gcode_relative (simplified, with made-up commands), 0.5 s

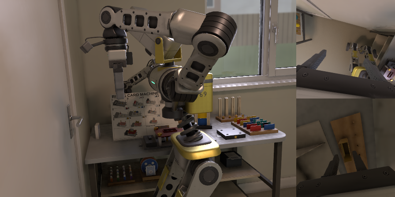R 179 -688 856, 0 0 -100, -4 -100 0, 40. L 269 301 1179, 0 0 -100, 0 -100 0, 110. Base. Camera 293 1032 1293, -15 -97 -19, -99 16 -6

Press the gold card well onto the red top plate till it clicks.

T1 G91 G1 X-1.0 Y0.0 Z-2.2
